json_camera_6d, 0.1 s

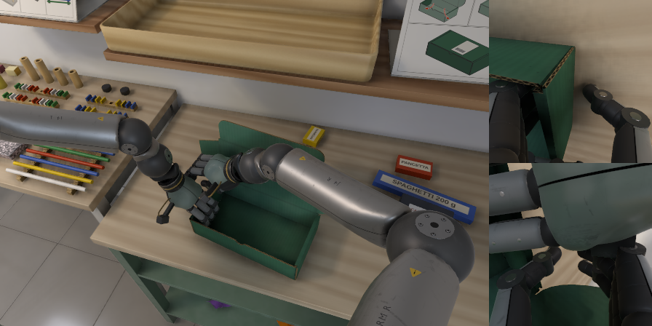R -117 40 862, -62 15 77, -62 -69 -37, 18, tips 0 -20 146, 23 16 146, 0 16 147, -23 16 147. L -115 139 873, 35 62 70, -81 -18 57, 29, tips 0 24 145, 23 -23 147, 0 -23 147, -23 -23 146. Base. Camera 763, -6 -66 -75
{"right": {"position": [-0.117, 0.040, 0.862], "rotation": [-0.476, 0.709, -0.520, -0.623, -0.689, -0.370], "gripper": 0.018, "thumb": [0.000, -0.020, 0.146], "index": [0.023, 0.016, 0.146], "middle": [0.000, 0.016, 0.147], "ring": [-0.023, 0.016, 0.147]}, "left": {"position": [-0.115, 0.139, 0.873], "rotation": [-0.475, 0.761, -0.441, -0.806, -0.175, 0.565], "gripper": 0.029, "thumb": [0.000, 0.024, 0.145], "index": [0.023, -0.023, 0.147], "middle": [0.000, -0.023, 0.147], "ring": [-0.023, -0.023, 0.146]}, "base": [0.000, 0.000, 0.000]}

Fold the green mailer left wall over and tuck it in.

{"right": {"position": [-0.119, 0.031, 0.856], "rotation": [-0.477, 0.707, -0.522, -0.617, -0.692, -0.375], "gripper": 0.032, "thumb": [0.000, -0.033, 0.147], "index": [0.023, 0.018, 0.146], "middle": [0.000, 0.018, 0.147], "ring": [-0.023, 0.018, 0.147]}, "left": {"position": [-0.115, 0.138, 0.874], "rotation": [-0.475, 0.761, -0.441, -0.806, -0.175, 0.565], "gripper": 0.030, "thumb": [0.000, 0.024, 0.145], "index": [0.023, -0.023, 0.147], "middle": [0.000, -0.023, 0.147], "ring": [-0.023, -0.023, 0.146]}, "base": [0.000, 0.000, 0.000]}
